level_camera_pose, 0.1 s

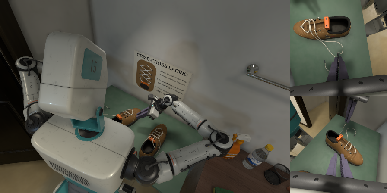R 30 759 625, -60 78 18, 23 -5 97, 12. L -227 794 720, 8 100 -3, -59 3 -80, 4. Base. Camera 924, 6 68 73, 100 -9 0
R507690406440578518523495597012 L443699430508600497441503420004 B500500500

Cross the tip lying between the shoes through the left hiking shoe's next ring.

R507689405434573518548523584012 L436709433503600499438501422006
